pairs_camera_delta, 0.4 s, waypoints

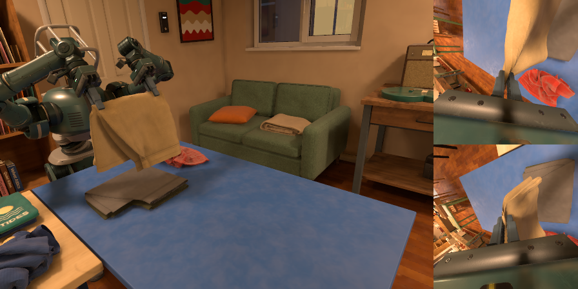R -374 -119 873, 50 86 -6, -58 38 72, 7. L -232 -189 1026, 50 86 -6, -57 38 73, 7. Base. Camera 1311, -6 -93 -37

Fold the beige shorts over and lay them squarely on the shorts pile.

R: position x=+22 y=+17 z=-35 rotation rx=-0.4 ry=+0.0 rz=-0.3 grip=-1 | L: position x=+20 y=+16 z=-34 rotation rx=-0.6 ry=+0.0 rz=-0.4 grip=-3 | base forward=+0 left=+0 turn_left=+0.0
